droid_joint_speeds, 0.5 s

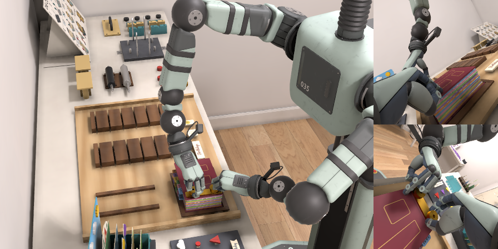R joints 112 9 6 103 -28 -13 -92, 421 -93 84, 0 0 -100, -4 100 0, 16, tips 13 26 103, 20 53 105, 4 56 105, -8 34 52. L joints 66 10 29 108 -73 39 -105, 343 -89 71, 20 -62 -75, -74 41 -53, 0, tips 18 -37 68, 14 -43 105, 5 -36 63, -8 -34 56. Torso joints 814. Base. Camera 905 812 1087, -36 -71 -60, -89 45 1

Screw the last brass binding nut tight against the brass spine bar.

[0.05, 0.00, 0.30, 0.61, 0.70, 1.59, 1.58, 0.98, -0.004, -0.019, 0.011, 0.001, 0.007, 0.003, 0.000, 0.010, 0.006, 0.000, 0.000, -0.005, 0.00, 0.00, 0.00, 0.00, 0.00, 0.00, 0.00, 1.00, 0.000, 0.000, 0.000, 0.000, 0.000, 0.000, 0.000, 0.000, 0.000, 0.000, 0.000, 0.000, 0.000, 0.000, 0.000, 0.000]
